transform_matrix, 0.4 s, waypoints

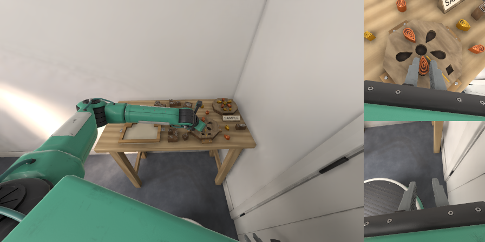R 257 -263 627, 59 26 -76, 43 -90 2, 30. L 650 73 862, 58 -31 -76, -48 -88 -1, 20. Base. Head 18 45. Camera 130 25 1416, 67 22 -71, 31 -95 0
right matrix: 0.684 0.429 0.590 0.257 0.339 -0.903 0.264 -0.263 0.646 0.019 -0.763 0.627; gripper: 0.030
left matrix: 0.660 -0.478 0.579 0.650 -0.366 -0.879 -0.307 0.073 0.656 -0.009 -0.755 0.862; gripper: 0.020
base: 0.000 0.000 0.000
head: 0.312 0.790

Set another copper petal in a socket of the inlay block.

right matrix: 0.683 0.429 0.591 0.256 0.339 -0.903 0.264 -0.263 0.647 0.020 -0.763 0.627
left matrix: 0.660 -0.477 0.580 0.650 -0.365 -0.879 -0.307 0.072 0.656 -0.009 -0.755 0.853; gripper: 0.015
head: 0.310 0.788
